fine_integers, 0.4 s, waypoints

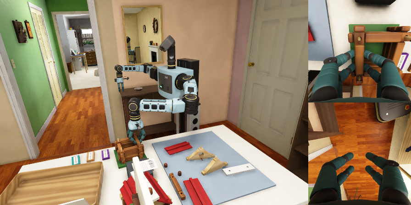R 310 -539 159, 0 0 -100, 26 96 0, 26, tips 18 -21 131, 19 21 131, -19 22 131, -19 -21 131. L 513 315 101, 2 0 -100, 99 -16 2, 13, tips 18 14 130, 19 -15 131, -19 -15 131, -19 14 130. Base. Camera 831 1173 674, -43 -83 -36, -88 48 -5
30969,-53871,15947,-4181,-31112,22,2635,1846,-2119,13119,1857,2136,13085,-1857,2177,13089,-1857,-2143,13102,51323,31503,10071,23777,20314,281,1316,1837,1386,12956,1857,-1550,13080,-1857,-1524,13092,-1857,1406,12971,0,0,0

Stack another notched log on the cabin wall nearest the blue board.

31014,-53882,15932,-4180,-31108,21,2638,1846,-2063,13124,1857,2147,13079,-1857,2099,13077,-1857,-2097,13092,51341,31506,9962,23786,20325,284,1989,1844,1794,12983,1857,-1920,13100,-1857,-1894,13111,-1857,1814,13004,4,-1,-2
